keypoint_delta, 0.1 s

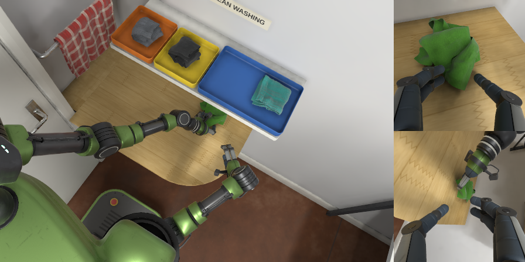R 256 1150 351, -17 53 83, -11 -85 52, 40, tips 0 -29 146, 12 28 147, -12 28 147. L 202 1249 537, 48 72 50, 66 8 -74, 54, tips 0 36 145, 12 -35 147, -12 -35 146. Base. Camera 1284, 11 93 36, 99 -11 0

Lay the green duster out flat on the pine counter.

R500500500499496502500504498t500500500i500500500m500500500 L503513505504500496498499503t500500500i500500500m500500500 B500500500
